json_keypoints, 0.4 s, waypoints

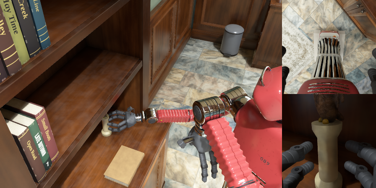R 569 -599 925, 97 -25 -7, -25 -97 0, 49, tips 18 -32 146, 18 33 146, -18 33 147, -18 -33 147. L 399 -4 1256, 1 1 -100, 1 -100 -1, 126, tips 18 74 147, 18 -74 147, -18 -74 147, -18 74 147. Camera 787 450 2043, -27 -71 -65, -93 36 0
{"right": {"points": [453.5, -569.3, 933.6, 578.0, -565.7, 925.0, 560.9, -632.3, 925.3], "thumb": [18.4, -31.9, 146.4], "index": [18.4, 32.8, 146.5], "middle": [-18.4, 32.8, 146.5], "ring": [-18.4, -33.3, 146.8]}, "left": {"points": [398.8, -5.6, 1375.6, 399.9, -77.2, 1254.7, 399.0, 68.9, 1256.6], "thumb": [18.4, 74.0, 146.6], "index": [18.4, -74.0, 146.6], "middle": [-18.4, -74.0, 146.6], "ring": [-18.4, 74.1, 146.5]}}

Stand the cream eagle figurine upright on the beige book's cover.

{"right": {"points": [470.2, -573.8, 933.2, 593.7, -573.8, 924.3, 578.6, -633.1, 924.6], "thumb": [18.4, -29.7, 145.9], "index": [18.4, 30.5, 146.2], "middle": [-18.4, 30.4, 146.3], "ring": [-18.4, -30.8, 146.7]}, "left": {"points": [398.6, -5.2, 1376.2, 399.7, -77.0, 1255.5, 399.0, 69.1, 1257.0]}}
